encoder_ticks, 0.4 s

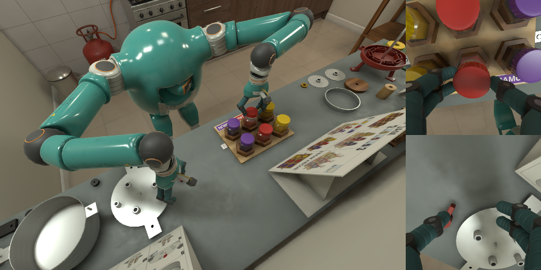R joints 113 66 -66 98 98 -98 111, 534 -185 903, -1 0 -100, 61 -79 -1, 62, tips 0 -40 145, 12 38 146, -12 39 147. L joints 114 84 -66 129 105 -91 150, 409 208 906, 4 -1 -100, -22 -98 0, 40, tips 0 28 145, 12 -29 146, -12 -30 146. Torso joints 353. Base. Camera 767 -181 1464, -53 24 -82, 49 87 -6
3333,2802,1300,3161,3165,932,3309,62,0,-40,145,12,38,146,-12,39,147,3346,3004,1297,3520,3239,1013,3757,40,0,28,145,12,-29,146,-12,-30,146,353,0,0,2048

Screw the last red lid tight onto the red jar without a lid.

3333,2801,1300,3160,3165,932,3308,62,0,-40,145,12,39,146,-12,39,147,3330,3002,1291,3525,3220,1026,3758,26,0,5,136,12,-10,141,-12,-9,141,353,0,0,2048
